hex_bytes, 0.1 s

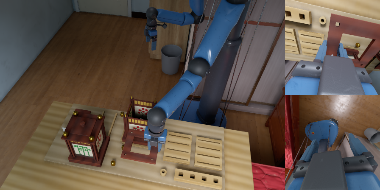R 55 981 1409, 0 100 0, -32 0 95, 94. L 55 1002 622, 0 100 0, -98 0 20, 34. Base. Camera 1940, 0 72 69, 100 0 0

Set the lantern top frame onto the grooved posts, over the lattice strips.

8008008008008008000007F180E6D97FE80883BFFF800800800
